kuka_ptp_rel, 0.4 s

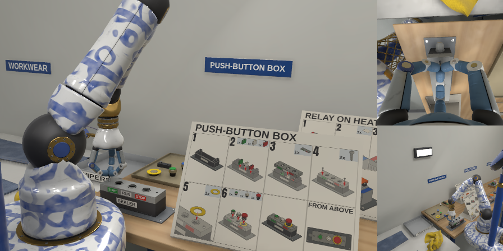R joints 42 35 64 130 -47 44 98, 390 74 83, -1 0 -100, 74 -67 -1, 3, tips 0 -9 132, 9 5 132, -8 5 132. Torso joints 581. Base. Camera -470 -409 468, 94 26 -23, 28 -96 3

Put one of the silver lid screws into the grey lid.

PTP_REL {A1 -1.74, A2 0.81, A3 -1.96, A4 0.09, A5 -1.46, A6 -1.07, A7 1.23}
GRIP(0.0)
